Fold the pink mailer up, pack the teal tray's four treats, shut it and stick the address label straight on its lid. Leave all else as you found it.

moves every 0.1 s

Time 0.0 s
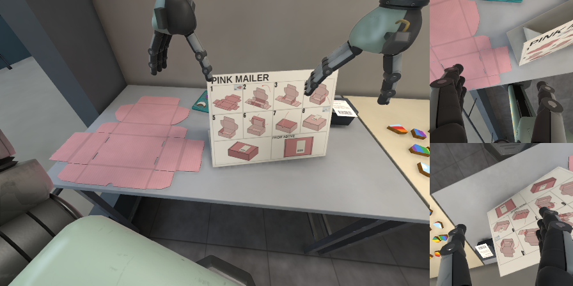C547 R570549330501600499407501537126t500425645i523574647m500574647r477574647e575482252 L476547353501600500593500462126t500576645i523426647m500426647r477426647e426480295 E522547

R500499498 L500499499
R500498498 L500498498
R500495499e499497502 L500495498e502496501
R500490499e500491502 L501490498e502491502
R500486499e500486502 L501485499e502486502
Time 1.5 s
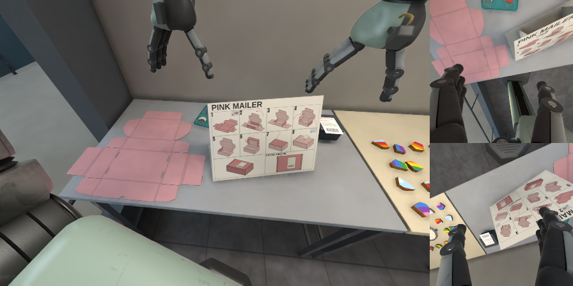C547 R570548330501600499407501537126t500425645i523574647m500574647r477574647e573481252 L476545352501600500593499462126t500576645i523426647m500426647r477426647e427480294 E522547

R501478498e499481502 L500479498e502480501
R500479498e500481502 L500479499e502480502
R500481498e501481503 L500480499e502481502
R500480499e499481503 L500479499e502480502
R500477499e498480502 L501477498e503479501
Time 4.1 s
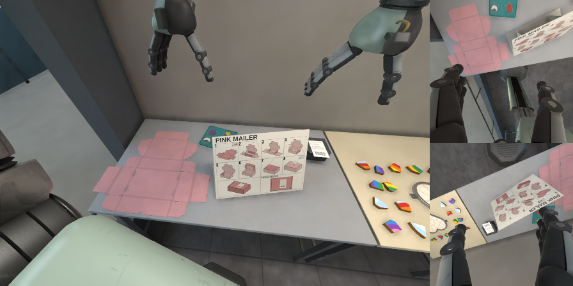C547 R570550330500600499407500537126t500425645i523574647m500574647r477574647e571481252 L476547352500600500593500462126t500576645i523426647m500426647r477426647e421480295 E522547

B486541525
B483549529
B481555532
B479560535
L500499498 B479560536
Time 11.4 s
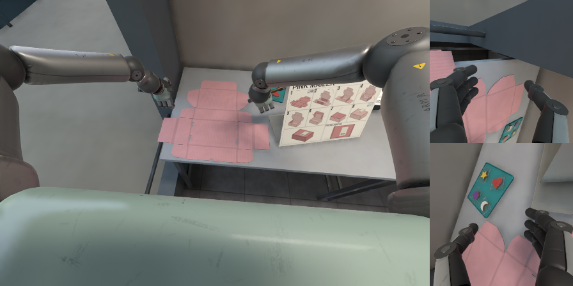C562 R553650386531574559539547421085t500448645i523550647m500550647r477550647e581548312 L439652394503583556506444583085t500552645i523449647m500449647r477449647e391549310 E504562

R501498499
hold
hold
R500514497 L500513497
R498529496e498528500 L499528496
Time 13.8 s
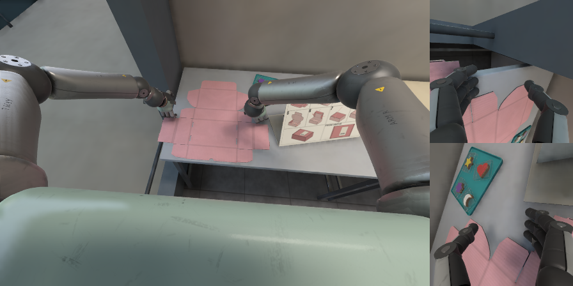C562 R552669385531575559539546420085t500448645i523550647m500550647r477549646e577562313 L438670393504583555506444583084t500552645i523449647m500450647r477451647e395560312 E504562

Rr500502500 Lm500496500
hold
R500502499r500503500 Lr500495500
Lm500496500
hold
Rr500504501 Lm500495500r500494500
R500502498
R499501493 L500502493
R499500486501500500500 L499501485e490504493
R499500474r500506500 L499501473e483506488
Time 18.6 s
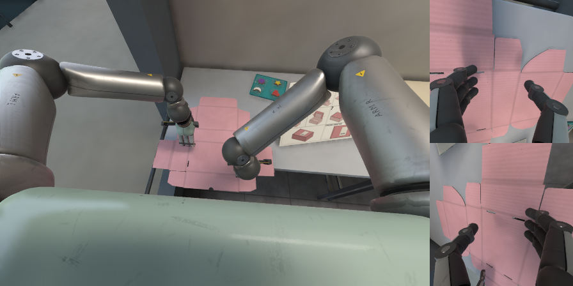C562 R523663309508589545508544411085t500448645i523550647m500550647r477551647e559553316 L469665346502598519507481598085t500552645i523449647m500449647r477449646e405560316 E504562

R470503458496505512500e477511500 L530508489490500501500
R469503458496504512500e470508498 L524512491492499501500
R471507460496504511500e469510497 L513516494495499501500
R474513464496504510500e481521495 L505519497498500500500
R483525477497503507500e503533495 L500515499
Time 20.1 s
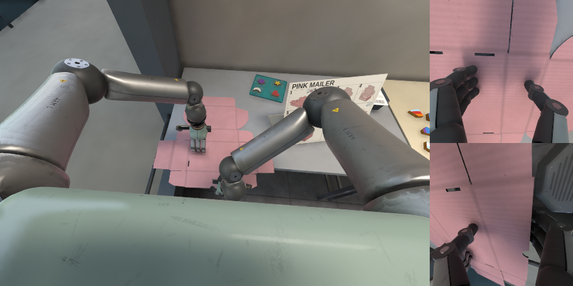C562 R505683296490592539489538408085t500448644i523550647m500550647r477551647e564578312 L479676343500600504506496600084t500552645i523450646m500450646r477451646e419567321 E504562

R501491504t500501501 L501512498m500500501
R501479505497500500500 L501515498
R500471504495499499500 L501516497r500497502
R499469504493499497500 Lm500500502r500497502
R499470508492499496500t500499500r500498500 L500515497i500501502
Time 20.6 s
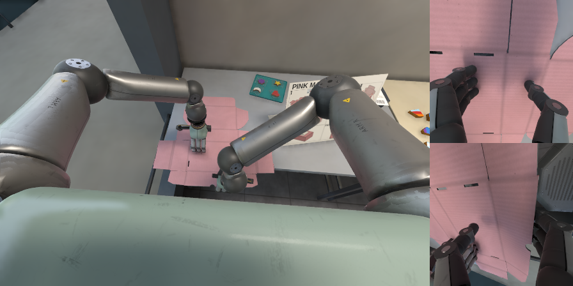C562 R505673298491594533491532406085t500449645i523550647m500551647r477553646e565570314 L479676343500600502507498600085t500552645i523449646m500449646r477450646e419568321 E504562

R499472513492500496500 Lm500501502
R500476520493500497500r500496500
R500481525493500497500m500499500e510476503 Li500502501
R501487528493500497500m500498500e510480502
R501493531493500497500r500495501 Li500502501r500497501
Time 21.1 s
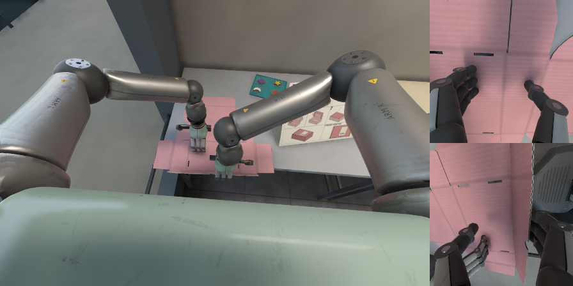C562 R505663308498598521493520402087t500448645i523552647m500552647r477553646e568558316 L479676344500600502507498600085t500552645i523449647m500449647r477450647e419568321 E504562

R502501531494500498500m500497500
R502506531496500498500i500498500r500494501 Li500503501r500496501
R503512529498500499500m500496500r500494500
R503516525i500497500r500494500 Lm500502501
R502516518
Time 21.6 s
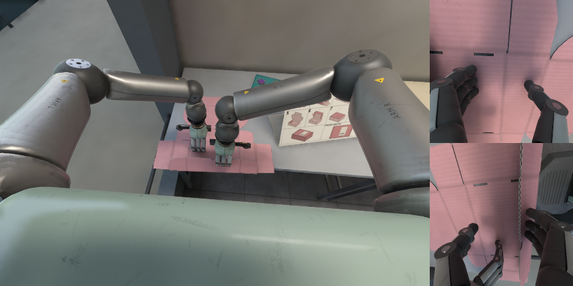C562 R506665321500599513494513401085t500448645i523551647m500551646r477551646e570559315 L479676344500600502506498600085t500552645i523449647m500449647r477450647e420568321 E504562

R502514513r500495500
R502509508
R502506504r500494501 Li500503501r500495501
R502498498m500495501
R501489491i500496501r500493502 Lr500494501
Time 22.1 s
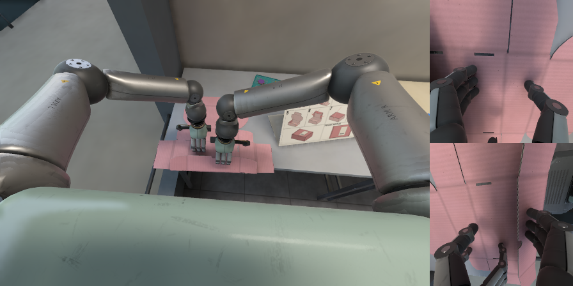C562 R506668324500599512495512401086t500448645i523552646m500551646r477551646e570560316 L479676344501600502506498600085t500552645i523449647m500449647r477451647e420568321 E504562

R500483484
R499480481i500499500m500497501
R500481489499500500500i500501500 L500512496i500504501
R501484501497500500500m500501500r500497500 L500509496r500494501
R501487508496501500500m500502500r500498500e502487501 L500506497
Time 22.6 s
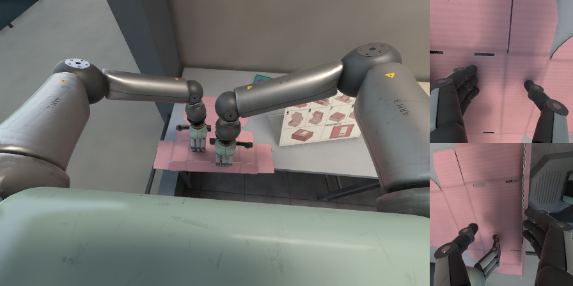C562 R506659319500599511494511401083t500448645i523550647m500548647r477548647e572555315 L479676343500600502506498600084t500552645i523449647m500450647r477451647e419567320 E504562

R501489509496501500500e499488501 L501502497i500503500
R501494510497500500500r500501500e500495500 L501499497r500493500
R501499511r500503500 L500497498m500502500
R501502507r500504500 L500497498i500499499m500500499r500498499
R501501501r500503500 Li500498499r500503499
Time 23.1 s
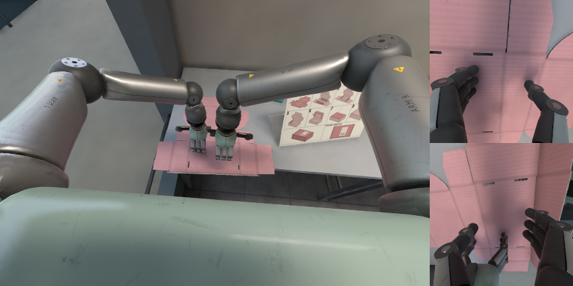C562 R506656323500600507494507400084t500448645i523550647m500550647r477549647e572552315 L479675342500600506506494600083t500552645i523452647m500451647r477444647e418567319 E504562

Rr500502499 Li500498500r500505500
Li500498500m500499500r500504500
hold
hold
R500506498500499500500 L497480500499497498500t500497500i500504500m500504500r500502500
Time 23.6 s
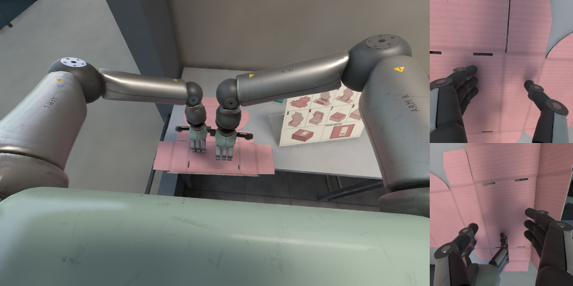C562 R506656323500600507494507400084t500448645i523550647m500550647r477551647e572551315 L479674342500600506506494600084t500552645i523450646m500450647r477449647e417567319 E504562

R500512496500498500500 L493464501498494495500t500494500i500507500m500507500r500506500
R499515495 L490469505496491492500t500490500i500511500m500510500r500509500
R499514495500499500500 L488485508493490489500t500490500i500512500m500511500r500511500
R500512496 L487493511493489487500i500512500m500512500r500511500
R500512497500499500500 L487497511493489486500t500494500i500505500m500510500r500512500
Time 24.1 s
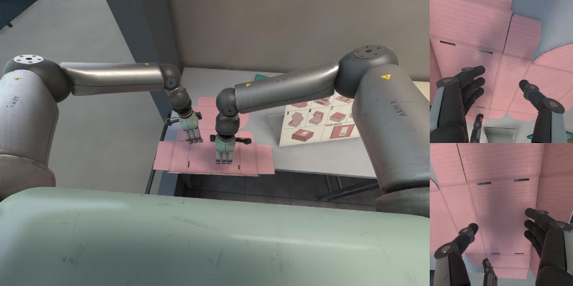C562 R506664322500600507496507400084t500448645i523550647m500550647r477551647e571556314 L474663346519598499487504599060t500542645i523464647m500464647r477462647e403562315 E504562

R500511496 L488498510493489486500t500494500i500505500m500505500r500505500
R501510496 L488499510493489486500t500496500i500504500m500504500r500505500
R501509496 L488500510493490486500t500495500m500502500r500503500
R501509496 L488500510493490487500t500495500
R501509497 L488499510493489487500t500496499i500502500m500502500
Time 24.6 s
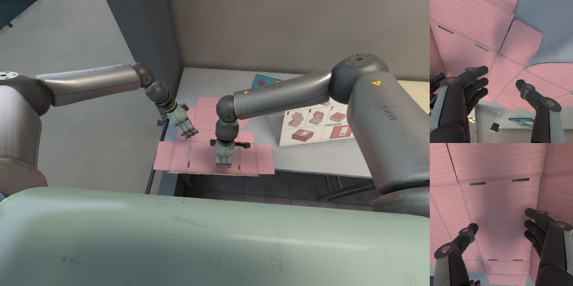C562 R506669320500600507497507400084t500448645i523550647m500550647r477551647e570560314 L468662352542591493473520594050t500536645i523468647m500469647r477468647e391566307 E504562

R501509497 L488500510493489486500t500489498i500506499m500506499r500506499
R500508496 L489500510493489486500t500498500i500501500m500501500r500501500
R500508496 L488500510493489486500i500499500m500499500
R501507497502499500500 L489499510494490486500r500498500
R501505497503499500500 L488500509494490487500t500502500
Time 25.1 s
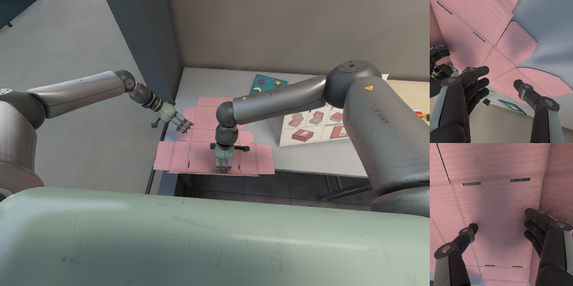C562 R506674319500600508498508400084t500448645i523550647m500550647r477551647e570563314 L461662358567574493462542582044t500532645i523470646m500470647r477470647e385572301 E504562

R501502497504500500500 L489500509493489487500
R501501497505500500500 L489499510493489486500
R501501497505500500500 L489500510493490486500
R501500498505500500500 L489500509493490487500
R500500498506500500500 L490500509493489487500
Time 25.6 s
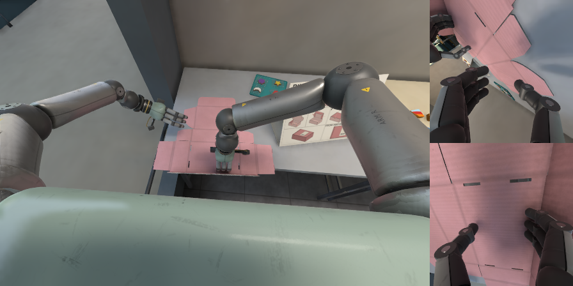C562 R506674318500599517498517401084t500448645i523550647m500550647r477551647e569564314 L455662364584554499461562568045t500533645i523469646m500470647r477469647e385579298 E504562

R500501497506500500500 L490500509493489487500
R501501497505500500500m500501500 L489500509494489486500
R501502498505500500500i500501500 L489500509494489486500
R501503498506501500500 L489500510493489487500
R501503497506500500500i500501500 L490499510493489487500
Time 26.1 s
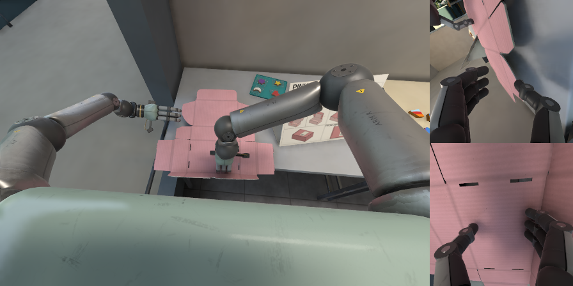C562 R506675318500596526497526404085t500448645i523550647m500550647r477551647e568565314 L448662370594532512467579551046t500533645i523469646m500470647r477469647e388588295 E504562

R501502497506500500500i500501500 L490499509493489486500
R501502498506500500500 L491500507494490487500
Ri500502500m500501499 L495500504497494492500
L499499501
hold
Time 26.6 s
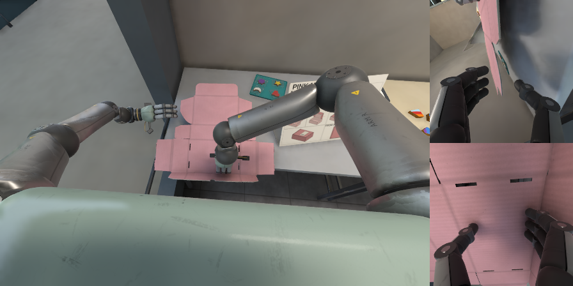C562 R506675317501595531498531405085t500448645i523550646m500551646r477551647e566566314 L445662373596518521474587542046t500533645i523469646m500470647r477469647e393594294 E504562

hold
hold
Ri500502501m500499501
Rt500500499
Ri500503501 L502498498
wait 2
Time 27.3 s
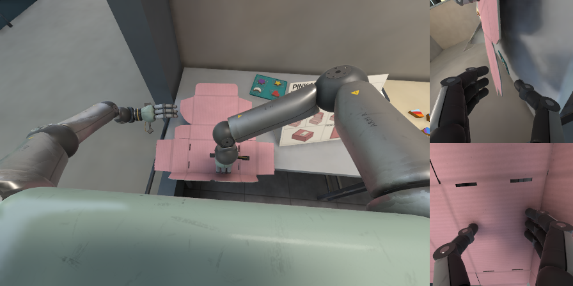C562 R506675317501595531498531405085t500448644i523550647m500551647r477551647e566566314 L445662373596518521474587542046t500533645i523469646m500470647r477469647e392594294 E504562

hold
hold
L505500501492500501500t500496500i500503500m500504500r500503500
Rt500500501 L511502503485501501500t500495500i500505500m500505500r500505500
L522501503487501501500t500495500m500505500
L531500500492501501500t500495500i500505500m500505500r500505500
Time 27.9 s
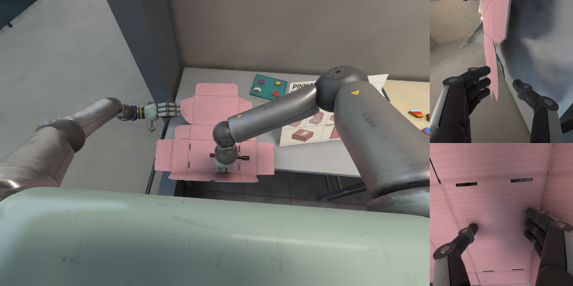C562 R506675317501595531498531405085t500448645i523551647m500551647r477551647e566566314 L450663374596522517474592528038t500529645i523473646m500474647r477473647e397593298 E504562

L537499498t500495500i500504500m500505500r500505500
L538499497t500495500i500504500m500505500r500505500
L540499497t500495500i500504500m500505500r500505500
Rt500499500m500500499 L538499498t500495500i500504500m500505500r500505500
L523499498t500495500i500504500m500505500r500505500
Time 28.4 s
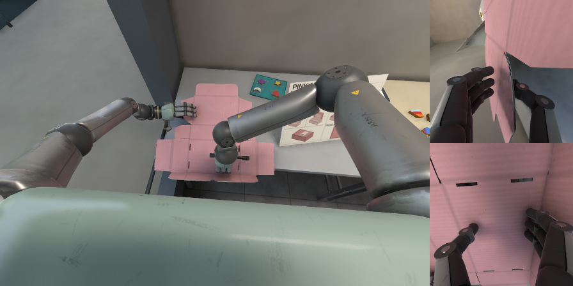C562 R506675317501595531498531405085t500448645i523551647m500550647r477551647e566566314 L470663374596523516474593526025t500523645i523479646m500480647r477480647e400598297 E504562

Lt500495500i500504500m500505500r500505500
Lt500495500i500504500m500505500r500505500
Lt500495500i500504500m500505500r500505500
L501499499t500495500i500504500m500505500r500505500
Lt500495500i500504500m500505500r500505500
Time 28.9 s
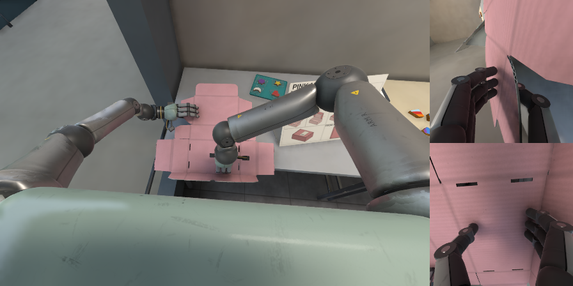C562 R506675317501595531498531405085t500448645i523551647m500550646r477551647e566566314 L471663374596523516474593526011t500516645i523484646m500487647r477487647e400598296 E504562

Lt500495500i500504500m500505500r500505500
R501502500500500500500 Lt500495500i500504500m500506500r500505500
R501501501495500500500t500499499i500501500 L501499498502500500500t500495500i500504500m500506500r500505500
R501500502488500501500e507494500 L501499497504500500500t500497500i500504500r500505500
R501499502485500501500m500500501 L501498497504500500500t500500499i500505500m500501499
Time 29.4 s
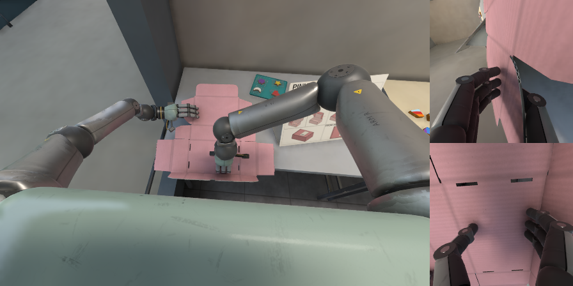C562 R506675318501597522498522403085t500447645i523552647m500550646r477551647e567565314 L471663374596522517474592528001t500512646i523490646m500493648r477493647e399599295 E504562

R500498502484500501500i500499500 L501498497505500500500t500500499i500505500r500501500
R500498501483500501500t500500501 L501498496505500500500i500505500
R499498501483500501500t500501501 L501499496505500500500t500492497i500501499m500504499r500503499
R499500501485500501500 L501499497505500500500t500482492i500505497m500509497r500509496
R499502500488500501500 L502498497505500500500t500473486i500509495m500514494r500514493
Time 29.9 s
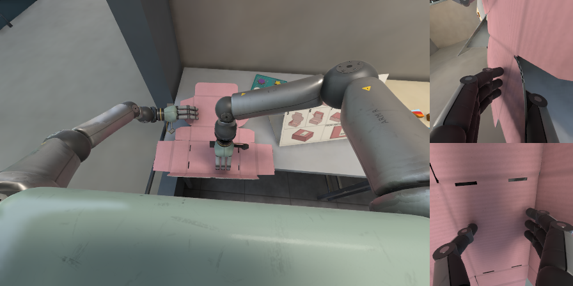C562 R506674319500600495497495400086t500447645i523551647m500551647r477551647e568564314 L471663373596521519474589536000t500513645i523495645m500495646r477495647e397600293 E504562

R500506499492500501500t500502501 L502498498505500500500t500472484i500510494m500514493r500515492
R500510498 L501498498505500499500i500509496
R500512497 L501498497505500499500
R501512496 L501496497505500500500i500507497
R501512496t500503501 L501492494509503500500
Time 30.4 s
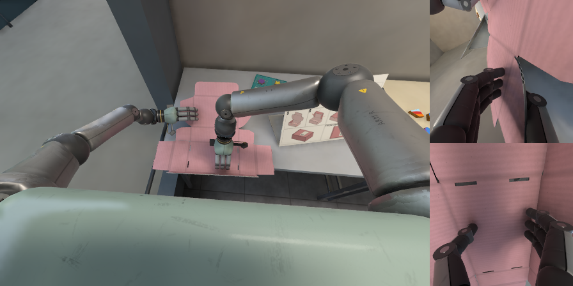C562 R505676320499600491497491400086t500446645i523551647m500551647r477551647e568565314 L471663372596518520474585545000t500512645i523497644m500496646r477495646e396601291 E504562

R501511496 L501488491513506499500
Rt500503501 L501486489514507498500
Rt500503501 L501485488514508498500
Rt500503501 L501485487514508499500
L501486487515508499500
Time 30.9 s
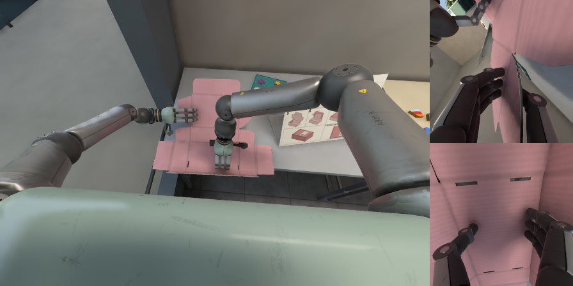C562 R505676320499600493496493400085t500448644i523551647m500551647r477551647e568566314 L471656367599511512483571569000t500512645i523497645m500496646r477496646e392598291 E504562

L501486486515508499500
L502486485515509500500
L502486484515509501500r500513495
L501486482516509501500
L501487479516509502500
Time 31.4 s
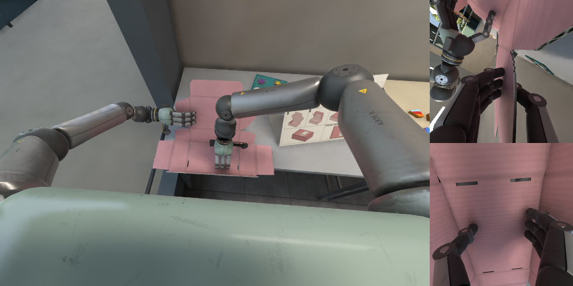C562 R505676320499600493496493400086t500447644i523551647m500551647r477551647e568566314 L471650358600509500496547588000t500512645i523497645m500497646r477496645e387593291 E504562

Rt500503502 L501487476516508503500
L502488474515506504500
L501489474513505505500
L501491475511503505500
Rt500503502 L502494478509502505500
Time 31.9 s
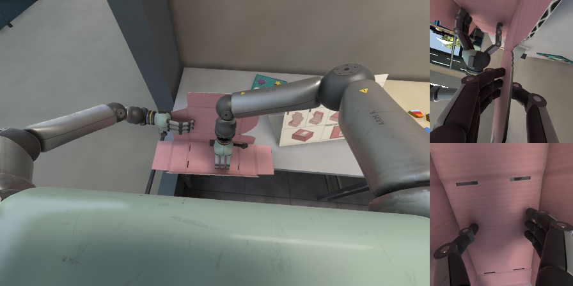C562 R505676320499600493496493400084t500449645i523551647m500551647r477551647e568565314 L470645346598517494502521598000t500512645i523499644m500497646r477495646e377585285 E504562

L502499486505501504500
L503502494501501502500
Rt500500501 L504505498
Rt500499501 L505505499
Rt500498501 L505504499
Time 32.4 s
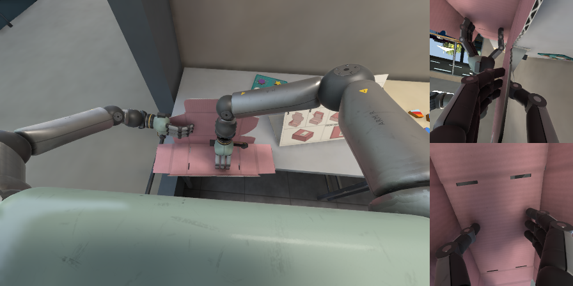C562 R506676320499600493496493400082t500451645i523551647m500551647r477551647e569566314 L470647342598519494503516599000t500511645i523498644m500497646r477495646e375584283 E504562

Rt500497501 Lt500474485i500506497r500515493
Rt500497501
Rt500496501
hold
Rt500496501
Rt500495500
hold
Rt500495500
R502510499495502500500t500495501 L507504501498502501500
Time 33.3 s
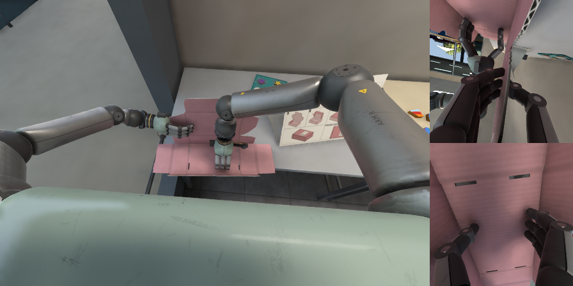C562 R505676320499600492496492400084t500449645i523551647m500551647r477551647e568566315 L470647343598519494503516599000t500511644i523498644m500496646r477495646e375584284 E504562

R502510500495505500500t500494501 L507505505498504501500
R502510501494506500500 L508507507498504502500
R502510502494505500500 L508508506498504502500
R502511501495503501500t500493500 L506507503t500475486i500508496m500514493
R502511499t500492500 Lm500513494
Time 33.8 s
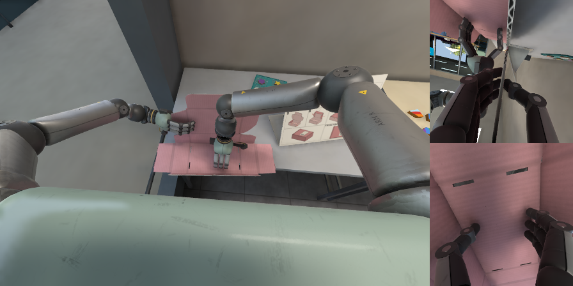C562 R505676321498600493488492401082t500451645i523551647m500551647r477551647e569567315 L471647347598519488509516598000t500510644i523496645m500496646r477495646e380584291 E504562

Rt500490500
hold
Rt500490500
Rt500489500
hold
R503510499495500500500t500488500
hold
Rt500488500
Rt500487500 L505507496
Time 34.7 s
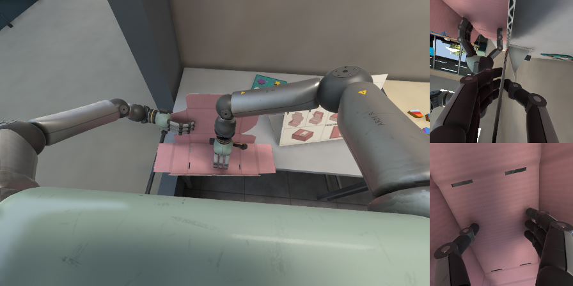C562 R505676321499600492487492401083t500450645i523551647m500551647r477551647e569567315 L471647347598519488509516598000t500510644i523496645m500496646r477495646e380584291 E504562

L505508492499499502500
L504509488499498502500
Rt500487499 L503511485498498502500
L502512486497497502500
R502510498t500487499 L502513490
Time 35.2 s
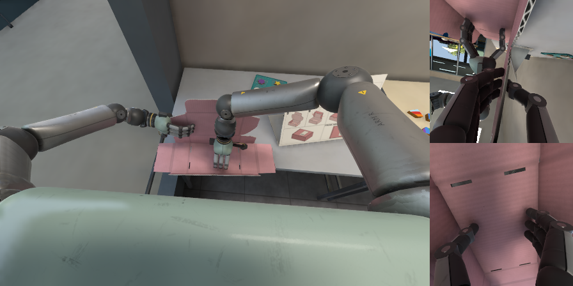C562 R505676321499600492487492401084t500449645i523551647m500551647r477551647e569567315 L471647344598518491507514599000t500510644i523497644m500496646r477494646e377585287 E504562

R502510495
R502509493
R502508493
R502508494t500494500
Rt500497500
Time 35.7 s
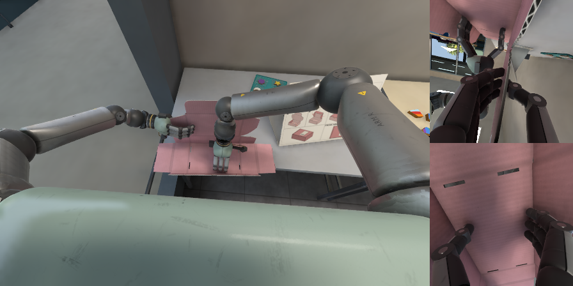C562 R504676318499600492487492401094t500439644i523551647m500551647r477551647e569567315 L471647342598518492506514599000t500510644i523498644m500496646r477494647e376585286 E504562

Rt500500501
Rt500502501
Rt500504501
Rt500506501
Rt500507501
Rt500508501
R504507498i500499500m500499500r500498500
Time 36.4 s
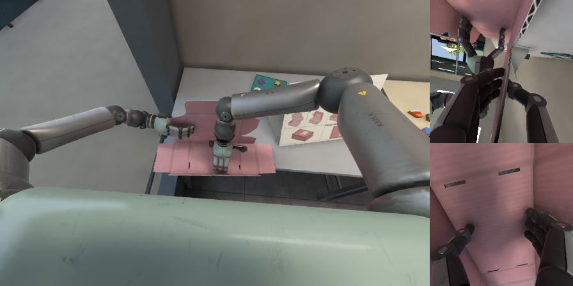C562 R504676318499600492487492401092t500441644i523551647m500551647r477551647e569567314 L471647342598518492506515599000t500510644i523498644m500496646r477494647e376585285 E504562

R512503499498497502500t500510501i500495500m500495500r500495500
R522497500501494504500t500513501i500492500m500492500r500491500
R529492502503493505500t500514501i500489500m500490500r500489500e537488494
R531488503505494507500t500511500i500488500m500489500r500488500e542484491
R538488502506496511500i500489500m500489500r500494500
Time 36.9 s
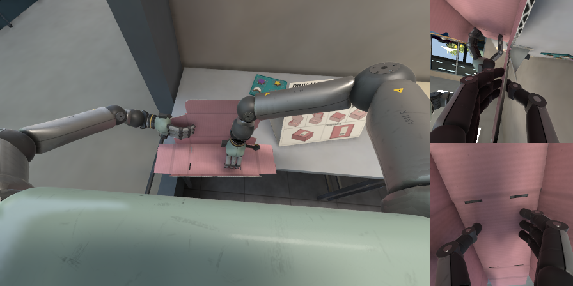C562 R516673319490599499498499400066t500456645i523539647m500539647r477538647e583563311 L471647342598518492506515599000t500510644i523497644m500496646r477494647e376585285 E504562

R546489501505497514500t500506500i500495500m500495500r500495500
R551491500504499517500t500506500i500496500m500496500r500496500
R553493499503501519500m500498500
R553494498503501519500t500505500
R551494500503501518500t500501500r500499500
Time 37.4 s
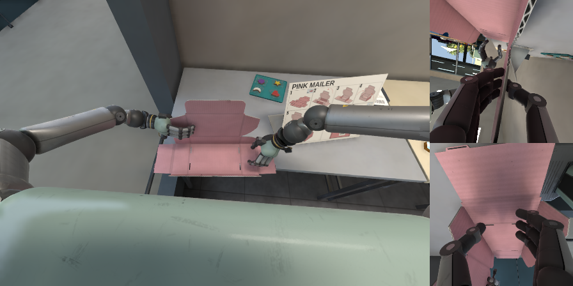C562 R543668320459591506497505400054t500462645i523534647m500534647r477534647e622560285 L470647342598518492506515599000t500510644i523497644m500496646r477494647e375585285 E504562

R547495511503501517500t500506499i500496499m500496499r500496499
R539497523502501516500t500501500i500499500m500499500r500499500e516497475
R519501538501500510500t500503500i500498500m500498500r500499500
R498504545501500504500t500501500i500501500m500501500r500501500
R476505535r500501500
